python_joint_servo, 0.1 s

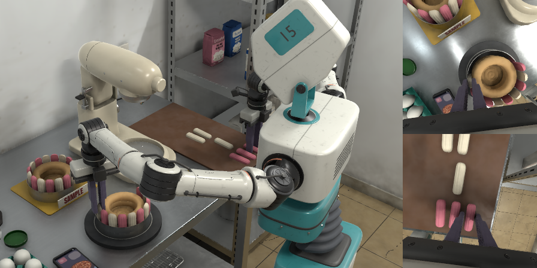R joints 71 71 -67 137 -91 98 -104, 308 -266 22, 0 0 -100, -19 -98 0, 32. L joints 119 49 -121 81 -71 85 -8, 521 353 91, 0 0 -100, -55 -83 0, 12. Torso joints 349. Camera -344 1414 1204, 38 -75 -54, -88 -47 3
right.servo_j([1.236, 1.233, -1.178, 2.398, -1.590, 1.704, -1.812])
right.gripper.move(0.032)
left.servo_j([2.070, 0.863, -2.105, 1.410, -1.234, 1.490, -0.140])
left.gripper.move(0.012)
torso.move(0.349)

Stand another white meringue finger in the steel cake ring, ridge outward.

right.gripper.move(0.023)
left.gripper.move(0.020)
